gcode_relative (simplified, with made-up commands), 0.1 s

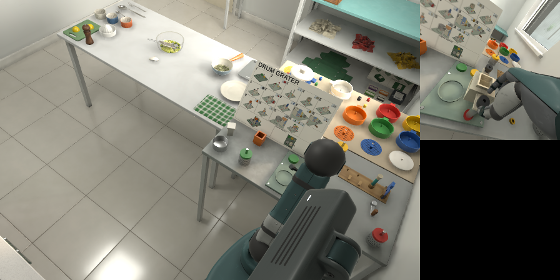R 151 -439 1008, 18 -2 -98, -8 -100 0, 23, tips 16 20 124, 15 73 126, 6 43 74. Base. Camera -20 417 2150, 41 -47 -78, -69 -72 7

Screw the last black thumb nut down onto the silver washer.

G91 G1 X0.4 Y0.1 Z-0.1 A-0.3 B2.0 C2.5 S20.3
M100 (thumb) 0.2 2.8 -1.0
M100 (index) 0.2 -3.8 -1.0
